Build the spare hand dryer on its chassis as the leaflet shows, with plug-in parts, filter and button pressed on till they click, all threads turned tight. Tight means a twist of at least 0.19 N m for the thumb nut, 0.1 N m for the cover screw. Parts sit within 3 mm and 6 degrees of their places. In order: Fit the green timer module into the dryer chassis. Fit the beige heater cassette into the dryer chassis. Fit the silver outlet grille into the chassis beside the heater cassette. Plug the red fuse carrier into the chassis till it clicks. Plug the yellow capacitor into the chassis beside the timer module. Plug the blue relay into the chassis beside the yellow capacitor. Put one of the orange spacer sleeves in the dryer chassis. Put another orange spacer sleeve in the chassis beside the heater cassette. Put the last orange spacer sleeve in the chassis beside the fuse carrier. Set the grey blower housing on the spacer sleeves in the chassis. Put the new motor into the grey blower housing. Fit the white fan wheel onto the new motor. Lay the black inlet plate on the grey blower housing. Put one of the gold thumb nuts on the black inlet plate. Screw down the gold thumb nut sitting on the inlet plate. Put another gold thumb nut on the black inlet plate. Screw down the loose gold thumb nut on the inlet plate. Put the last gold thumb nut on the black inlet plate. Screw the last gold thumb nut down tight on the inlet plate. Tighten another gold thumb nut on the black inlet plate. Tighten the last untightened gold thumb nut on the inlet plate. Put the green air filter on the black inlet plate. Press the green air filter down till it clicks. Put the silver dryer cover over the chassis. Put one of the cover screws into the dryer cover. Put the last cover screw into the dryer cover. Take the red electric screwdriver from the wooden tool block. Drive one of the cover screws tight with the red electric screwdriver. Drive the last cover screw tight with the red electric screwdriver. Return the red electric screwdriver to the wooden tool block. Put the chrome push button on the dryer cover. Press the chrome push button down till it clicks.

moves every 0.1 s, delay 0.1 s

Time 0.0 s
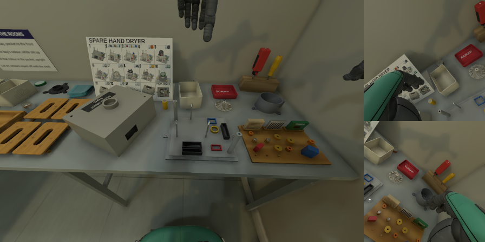C545 R595529301501600500496500600096t515488623i521606624m504606625r487607622l472604602e631540228 L512514333500600499505499400096t515512623i521394624m504394625r487393622l472396602e436491281

hold
B499504498
B495515492
B491528485
B488535482
B489534483
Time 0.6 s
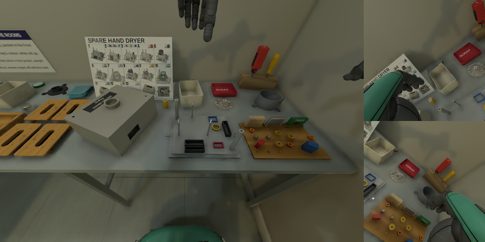C545 R595529301500600500496500600096t515488623i521606624m504606625r487607622l472604602e631540228 L512514333499600499505499400096t515512623i521394624m504394625r487393622l472396602e436491281

R498499499 L498499499 B492525487
B496512493
hold
hold
hold
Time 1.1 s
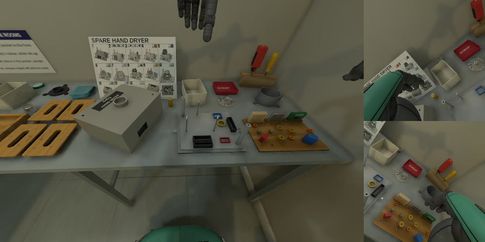C545 R595530301501600500496500600096t515488623i521606624m504606625r487607622l472604602e630540227 L512514333499600499505499400096t515512623i521394624m504394625r487393622l472396602e435491280

hold
hold
hold
hold
hold
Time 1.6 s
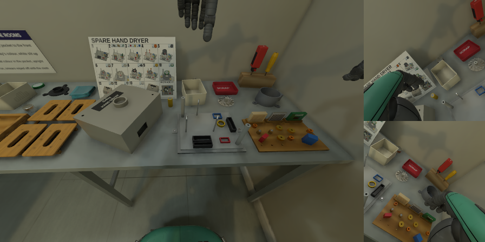C545 R595529301501600500496500600096t515488623i521606624m504606625r487607622l472604602e631540228 L512513333500600499505499400096t515512623i521394624m504394625r487393622l472396602e436491281

hold
hold
hold
Re501496495
hold
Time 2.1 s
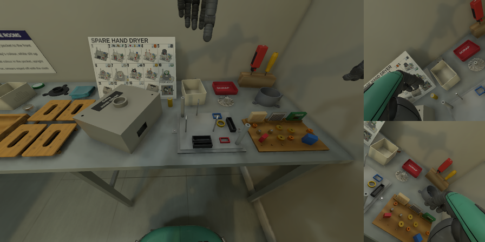C545 R595529301501600500496500600096t515488623i521606624m504606625r487607622l472604602e631540228 L512513333500600499505499400096t515512623i521394624m504394625r487393622l472396602e436491281

Re501493493
hold
Re500493492 Le500499499
hold
Re500494493 Le500501500
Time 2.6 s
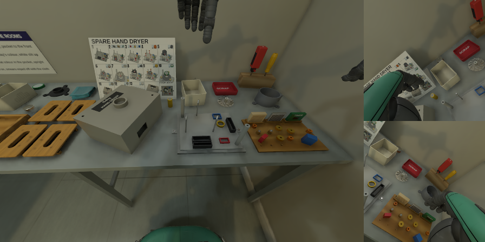C545 R595530301501600500496500600096t515488623i521606624m504606625r487607622l472604602e631537224 L512514333500600499505499400096t515512623i521394624m504394625r487393622l472396602e436491281

Re499493492
hold
Re499496495
hold
hold
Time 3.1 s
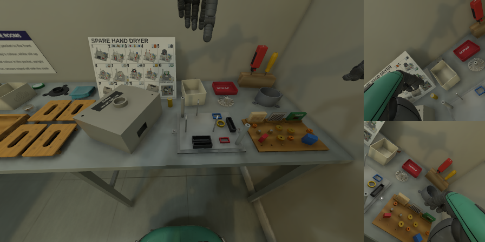C545 R595529301501600500496500600096t515488623i521606624m504606625r487607622l472604602e631534221 L512514333500600499505499400096t515512623i521394624m504394625r487393622l472396602e436491281

hold
Rm500498500
Ri498500500m500481499r500489501l500498501
Ri496500500m500456485r500458494l502476507
Ri495500500m502445462r502437467l506446496
Rm502459456r503449447l507439468
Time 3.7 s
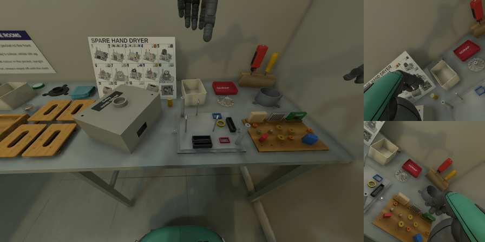C545 R595529301501600500496500600092t515488623i519606624m504584623r487590622l472598605e631534221 L512513333500600499505499400096t515512623i521394624m504394625r487393622l472396602e436491281

Ri498500500m502482469r502477457l505461455
Rl501489465
Rm500499494r500500496l500501484
Rm500500495r500500498l500501494
Rr500500495l501500497 L493501498
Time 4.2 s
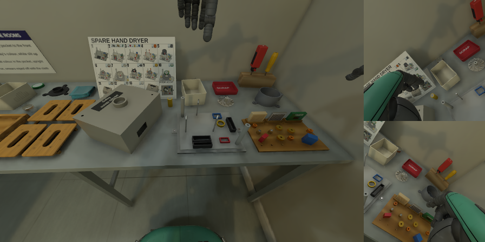C545 R595529301501600500496500600072t515488623i516605624m506543578r490540571l478539563e631534221 L512513333500600499505499400096t515512623i521394624m504394625r487393622l472396602e436491281

Rr500500498 L483504496
Rr500500498 L468508493
Rr500500499 L455511491
L447513489
L445513488e448515482
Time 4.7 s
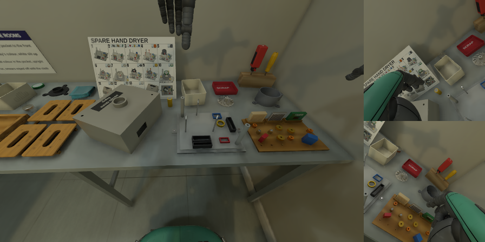C545 R595529301501600500496500600072t515488623i515605624m506544574r490540567l479539560e631534221 L499517330500600500505500400096t515512623i521394624m504394625r487393622l472396602e423494279

L444513488e450516477
L444513487e452518473
L445514487
L445514488
L445514488
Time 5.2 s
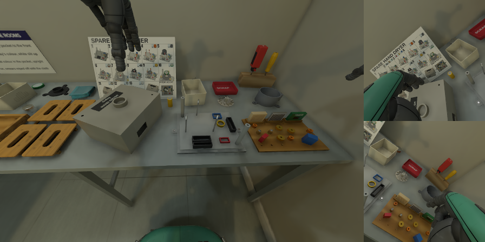C545 R595529301501600500495500600072t515488623i515605624m506544574r490540567l479539560e631534221 L470524323500600500505500400096t515512623i521394624m504394625r487393622l472396602e397505266

L445514488
L445514488
L445514488
L445513488
L445513488
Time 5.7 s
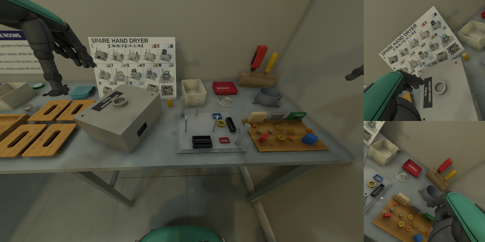C545 R595529301501600500496500600072t515488623i515605624m506544574r490540567l479539560e631534221 L440532316500600499505499400096t515512623i521394624m504394625r487393622l472396602e379520245

L445513489
L447513489
L455511490
L467508493
L482505496
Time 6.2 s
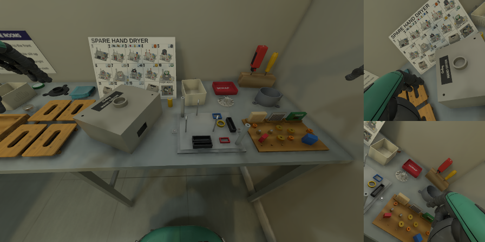C545 R595529301501600500496500600072t515488623i515605624m506544574r490540567l479539560e631534221 L412539309500600499505499400096t515512623i521394624m504394625r487393622l472396602e374532222

L493502499
L499500500
hold
hold
R500496499 L500496499
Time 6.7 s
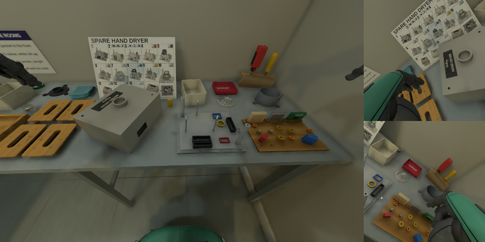C545 R595529301501600500496500600072t515488623i515605624m506544574r490540567l479539560e631534221 L407541308500600499505499400096t515512623i521394624m504394625r487393622l472396602e374533218

R500488498e501498507 L500487498e500486497
R500479498501500500500e501494511 L500478498e500472493
R500473498e501485509 L501474499501500500500e501465492
R500475499e500481507 L501476499e500467495
R499478501e500481505 L500478501500500500500e500470496
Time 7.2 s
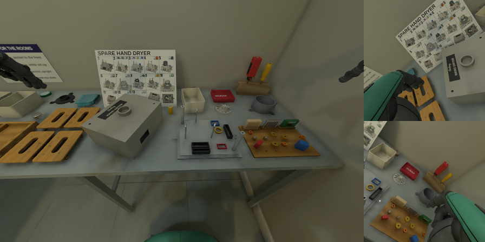C543 R595530306501600501496499600072t515488623i515605624m506544574r490540567l479539560e631540231 L407541313500600500505500400096t515512623i521394624m504394625r487393622l472396602e374532221

R500484502e499484503 L500484502e500472495
R500493503499500500500e500494504 L500493503499500500500e501482496
Re499501505 Le501492498
R500502501 L500503501
hold
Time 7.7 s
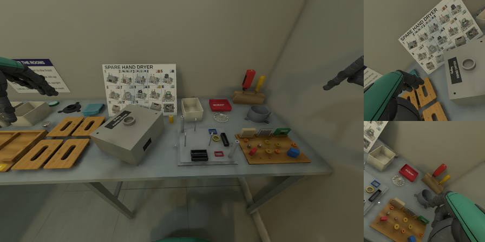C541 R595533310501600500496500600072t515488623i515606624m506544574r490540567l479539560e631544236 L407544316500600499505499400096t515512623i521394624m504394625r487393622l472396602e374531223

hold
hold
hold
Re499503505
hold
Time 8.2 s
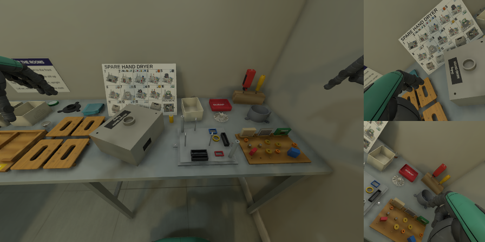C541 R595533309501600500496500600072t515488623i515606624m506544574r490540567l479539560e631544236 L407544316500600499505499400096t515512623i521394624m504394625r487393622l472396602e374531223

Re499506506
Re498508509
Re498508510
Re498507509
hold
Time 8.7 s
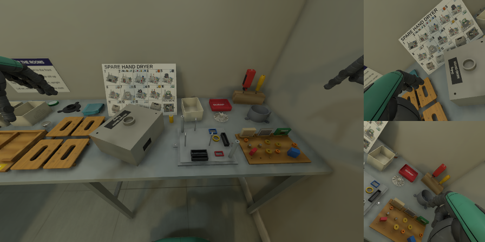C541 R595533309501600500496500600072t515488623i515606624m506544574r490540567l479539560e630548240 L407544316500600499505499400096t515512623i521394624m504394625r487393622l472396602e374531223

hold
hold
hold
hold
R504508507t500502501i500498501
R510518515t500507501i500493501
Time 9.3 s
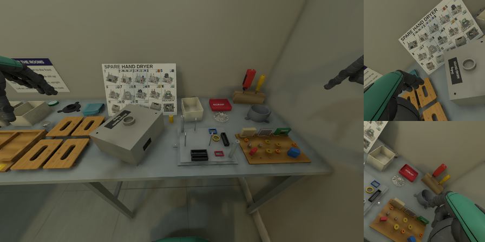C541 R595533310501600500496500600072t515488623i515605624m506544574r490540567l479539560e630548241 L407544316500600499505499400096t515512623i521394624m504394625r487393622l472396602e374531223

R516530523t500512501i500488501
R520539529t500514501i500488500
R522544532
R523545533501500500500i500492500
R523545533t500503498i500488500
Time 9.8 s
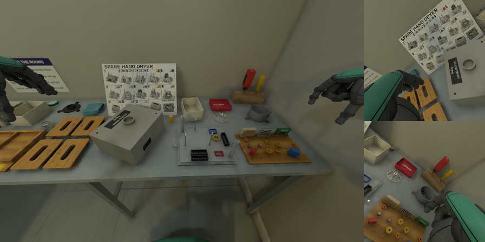C541 R604552324500600499495501600048t515504626i516590625m506544574r490540567l479539560e627558240 L407544316500600499505499400096t515512623i521394624m504394625r487393622l472396602e374531223

R523545533t500508499i500487500
R523544534501500500500t500511500i500489500
R523545534t500511500
R524545534t500511500i500495500
R523544534t500509500i500495500
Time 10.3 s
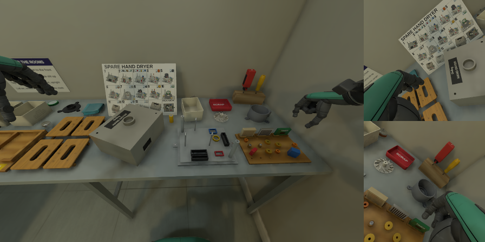C541 R618579344500600499495501600026t515517624i516574626m506544574r490540567l479539560e626562242 L407544316500600499505499400096t515512623i521394624m504394625r487393622l472396602e374531223

R523543533502500500500t501510498i501486497m500500499r500501498l500500499
R522541532t500499500i499498500m500500501r500501499
R517533526t500502500i500497500m500500501
R511522518t501520495i502483495m500500498r500500498l500501499
R506510510t500501500i500503500m500501500r500500501l500500501
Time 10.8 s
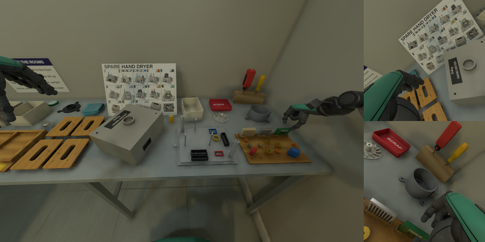C541 R627597357499600500495500600016t515524624i516566625m506543574r490540566l479539559e622566251 L407544316500600499505499400096t515512623i521394624m504394625r487393622l472396602e374531223

R502502503m500500501r500500501l500500501
R500499500i498513503m500500501
hold
R500501500t500502500i500499500
R501509500t500506500i500495500
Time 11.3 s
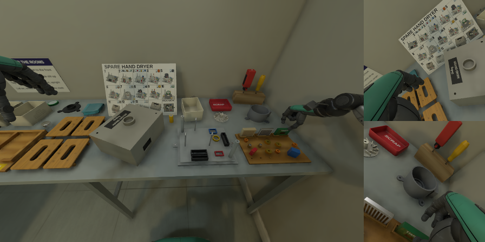C541 R628599359500600501495499600017t515524624i515569626m506544574r490540566l478539560e621567253 L407544316500600499505499400096t515512623i521394624m504394625r487393622l472396602e374531223

R502516500500499499500i500495500
R502517499i500495500
R502514499t500503500i500495500
R501508500t500503500i500495500
Ri500495500
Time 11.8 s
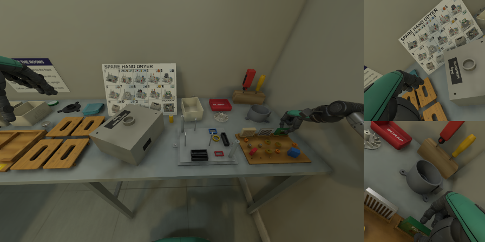C541 R629606359501600500494500600007t515531624i516562626m506544574r490540566l478539560e620569252 L407544316500600499505499400096t515512623i521394624m504394625r487393622l472396602e374531223

R500499500t499503500i500494500
Rt500503500i501494500
Rt500503500i501494500
Ri501496498
R500500500t501509497i502490496m500500498r500500498l501500498
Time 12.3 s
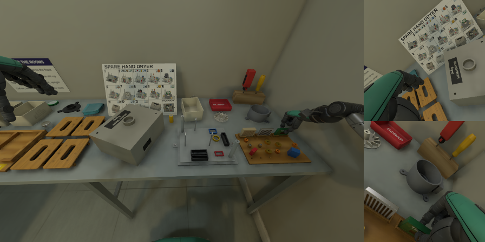C541 R629606359501600501494499600002t515533625i516557627m506544574r490540566l478539560e620569252 L407544316500600499505499400096t515512623i521394624m504394625r487393622l472396602e374531223

Rt502516494i503485493m500500497r500500497
Rt502517494i503484494m500500497l501500497
Rt501517494i502483493m500500497r500500497l501500497
Rt501516495m500500497r500500497
Rm500500497r500500497l501500498
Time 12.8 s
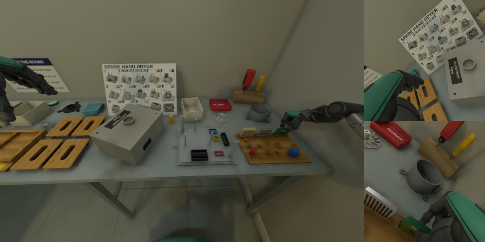C541 R629606359501600501494499600000t515534624i516556625m506544569r490540562l479539556e620569252 L407544316500600499505499400096t515512623i521394624m504394625r487393622l472396602e374531223

Rm500500497r500500497l500500498
hold
R500498500m500500497r500501497l500500498
R500489500
R500477500m500500497r500501498l500501498
R498462500500499500500
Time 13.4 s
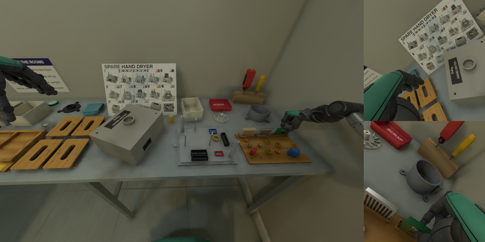C541 R629605359501600501494499600001t515534624i516556625m506544565r490541558l479539553e620569252 L407544316500600499505499400096t515512623i521394624m504394625r487393622l472396602e374531223

R493453499500496500500
R479456497500488500500t502516494m500501499r499501499l500501499
R465466495500479500500
R455478494499473500500
R451488494499470500500r500502499l500501500
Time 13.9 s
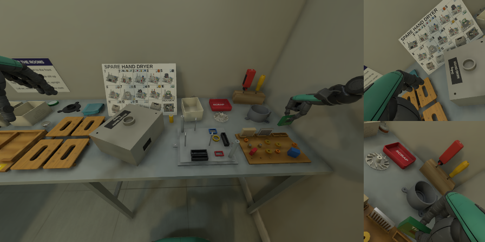C541 R620584358501600501477499597001t515534624i516556625m506545563r490542557l478541551e621563255 L407544316500600499505499400096t515512623i521394624m504394625r487393622l472396602e374531223

R449495493500469501500
R449500493500469501500
R449503493500469500500
R449506493500469500500
R449508494500470501500
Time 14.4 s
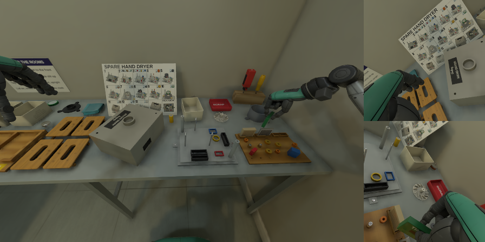C541 R594582354501600501429500570001t515534624i516556625m506545563r490543556l478542551e617566262 L407544316500600499505499400096t515512623i521394624m504394625r487393622l472396602e374531223

R450510494499470501500
R450512493499470501500
R451514493500471500500
R454518494500472500500
R459521495500475501500
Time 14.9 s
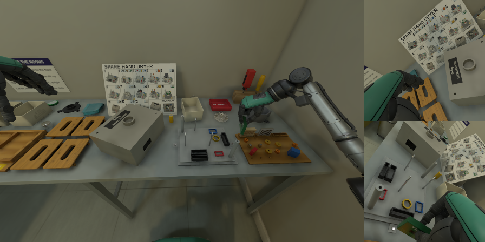C541 R564589350501600501401501516001t515534624i516556625m506545563r490543556l478542551e604571275 L407544316500600499505499400096t515512623i521394624m504394625r487393622l472396602e374531223

R472522496500484501500
R487519498500492500500
R497512499
hold
hold
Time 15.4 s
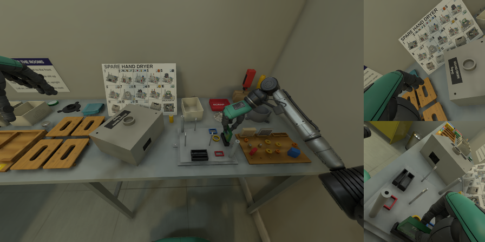C541 R554598349500600500400500495001t515534624i516556625m506545563r490543556l478542551e600574277 L407544316500600499505499400096t515512623i521394624m504394625r487393622l472396602e374531223

hold
R500500500500500501500
R500500501499501502500
hold
R499501501
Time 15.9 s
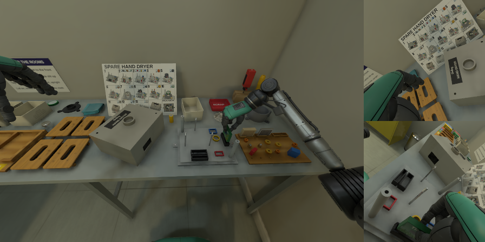C541 R554598349498600500400498496001t515534624i516556625m506545563r490543556l478542551e599574277 L407544316500600499505499400096t515512623i521394624m504394625r487393622l472396602e374531223

R500503500
R500504500
R500505500
R500505499
R500504499t503516495i503484494
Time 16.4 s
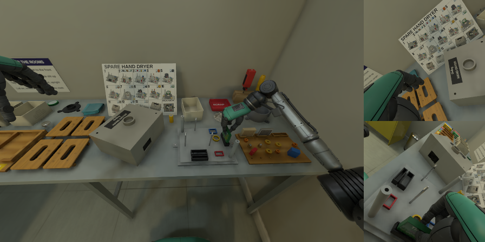C541 R554600349498600499400498496001t515534624i516556625m506545563r490543556l478542551e599575277 L407544316500600499505499400096t515512623i521394624m504394625r487393622l472396602e374531223

R500503500
R500503500
hold
hold
hold
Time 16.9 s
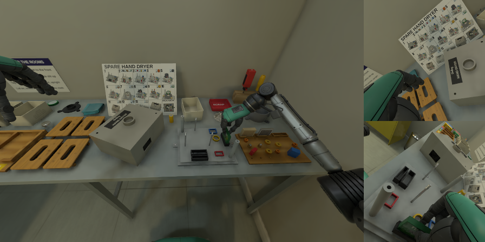C541 R554602349498600500400498496001t516534624i517556626m506545563r490543556l478542551e599576276 L407544316500600499505499400096t515512623i521394624m504394625r487393622l472396602e374531223

R500504500t503525490i504475488
R500510500t505531485i506469483
R501513500
R502513500t505532485i507468483
R502508500
R501508500 L500500500
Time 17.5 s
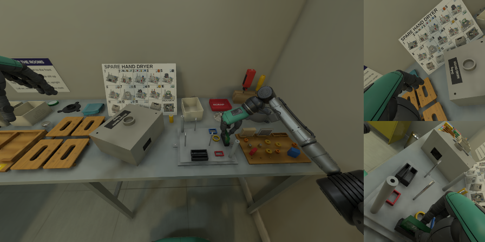C541 R554605349498600500400498496000t516536624i516556626m506545563r490543556l478542551e599577276 L407544316500600499505499400096t515512623i521394624m504394625r487393622l472396602e374531223

hold
hold
R500504500t503524490i505475488
R499501499t501508497i502491497
R499500500t500499500i500501500
Rt500499500i500501500
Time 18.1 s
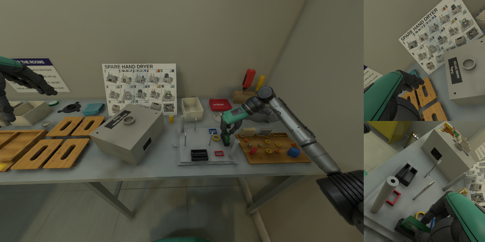C541 R554605349498600500400498496001t516534624i516556626m506545563r490543556l478542551e599577276 L407544316500600499505499400096t515512623i521394624m504394625r487393622l472396602e374531223

Rt500499500i499502500
R500499499t500499500i499502500
R500491499t500495500i499507500m500500502r500499501l500499501
R502482500t500489500i499512499m500501504r500500503l500500503
R510475503t500485500i500516499m500499507r500499504l500499504
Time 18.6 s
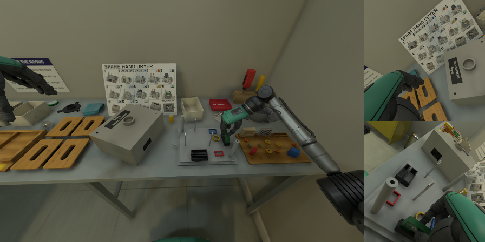C541 R554604349498600500400498496006t516531624i516560626m506545563r490543556l478542551e599576276 L407544316500600499505499400096t515512623i521394624m504394625r487393622l472396602e374531223

R521475506t500483501i500517500m500499504r500496505l501497504
R535485509t500482500i500517500m500498505r500498506l501498505
R545498511500500499500t500482500i500517500m500499505r500500504
R547505512t500486500i500514500r500501503
R544507511501499499500i500509500r500500502l501500502
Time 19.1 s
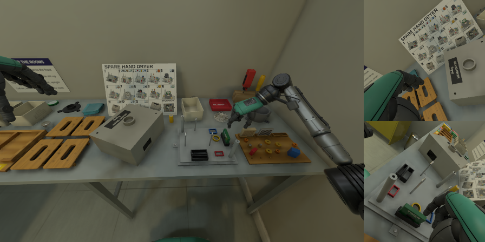C541 R571596353499600500400499496047t515504624i515589625m506543573r490541564l478539558e602569279 L407544316500600499505499400096t515512623i521394624m504394625r487393622l472396602e374531223

R534506508
R523504506
R511502503
hold
R500500500500500499500
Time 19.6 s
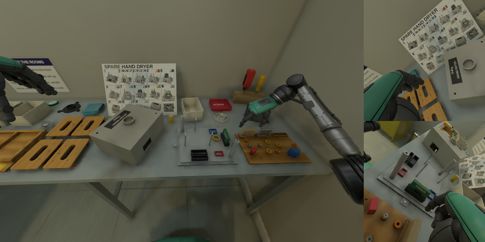C541 R584598357499600500400499495056t515498625i515595625m506543574r490541566l479539560e602566281 L407544316500600499505499400096t515512623i521394624m504394625r487393622l472396602e374531223

hold
R500501500t500502500i500497500
R500508500500500499500t500504500i500495500
R500515500
R500515500500499499500t500504500i500495500
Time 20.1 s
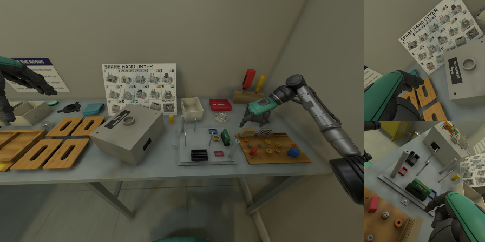C541 R584600357500600500400500495051t516501625i515591625m506543574r490541566l479539560e602566281 L407544316500600499505499400096t515512623i521394624m504394625r487393622l472396602e374531223

R500512500t500504500i500495500
Ri500495500
R500502500t500504500i500495500
Ri500495500
Rt500503500i500495500
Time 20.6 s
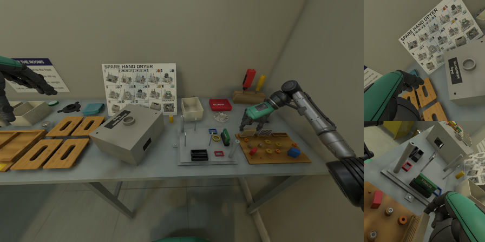C541 R584604357501600500400501494042t516506625i515584625m506543574r490541566l479539560e601567281 L407544316500600499505499400096t515512623i521394624m504394625r487393622l472396602e374531223

Rt500503500i500495500
Ri500497500
Rt500510500i501490499m500500498r500500498l500500498
Rt501518499i502483498m500500497r500500497l500500497
Rt501520498i502480497m500500497l501500497
Rt501521498i502479497m500500497r500500497l501501497
Rt501521497m500500497r500500497
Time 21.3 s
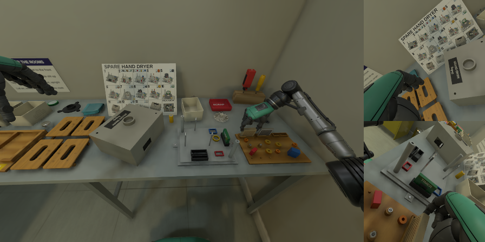C541 R584604357501600500400501494038t515509625i516580625m506543571r490541563l479539557e601567281 L407544316500600499505499400096t515512623i521394624m504394625r487393622l472396602e374531223

Rm500500497l500500498
Ri501479496m500500497r500500497l500500498
hold
Rt502521498m500500497r500501497l500501498
hold
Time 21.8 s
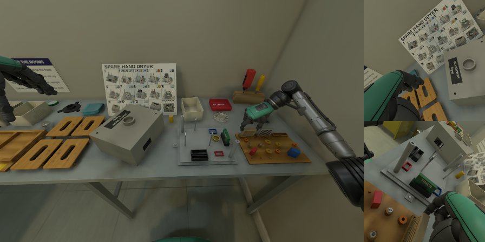C541 R584605357501600500400501494038t515509624i515580625m506543567r490541559l479540554e601567281 L407544316500600499505499400096t515512623i521394624m504394625r487393622l472396602e374531223

R500498500
R500489500t501521498m500501498r500501498l500501498
R498477499
R489465496
R478458491
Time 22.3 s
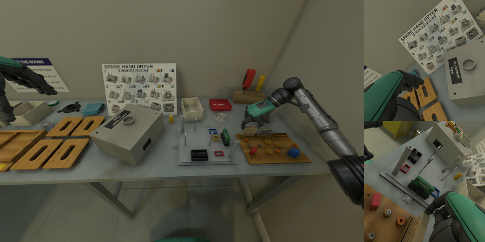C541 R584600357501600500400501494038t516509624i514580625m506544564r490542556l478541551e602566281 L407544316500600499505499400096t515512623i521394624m504394625r487393622l472396602e374531223

R467460485e509495495
R459467481e510495493
R453474479e505500495
R451478478
R449483477
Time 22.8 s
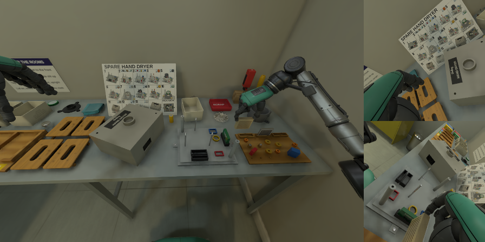C541 R566581349502600501400502494039t516509624i514580625m506544563r490542556l478541551e605564279 L407544316500600499505499400096t515512623i521394624m504394625r487393622l472396602e374531223

R448487477
R447493477
R447499477t500521498m500501499r499501500
R450509477
R453519479
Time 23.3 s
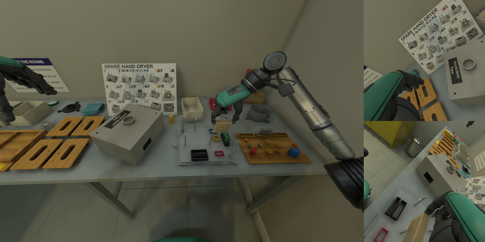C541 R538576337502600501400502494039t516509624i514580625m506545563r490542556l478541551e600569281 L407544316500600499505499400096t515512623i521394624m504394625r487393622l472396602e374531223

R463531484
R474540488
R487537494
R496527498
R500514500
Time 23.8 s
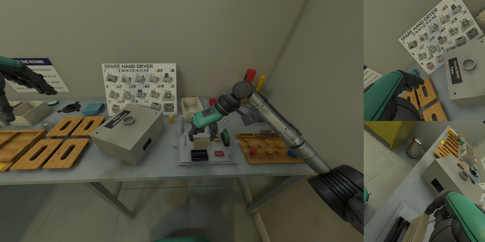C541 R521594329502600501400502494039t515509624i514580625m506545562r490543556l478541551e596578277 L407544316500600499505499400096t515512623i521394624m504394625r487393622l472396602e374531223

hold
hold
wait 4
R500500500500500501500
R500501500
R500503500
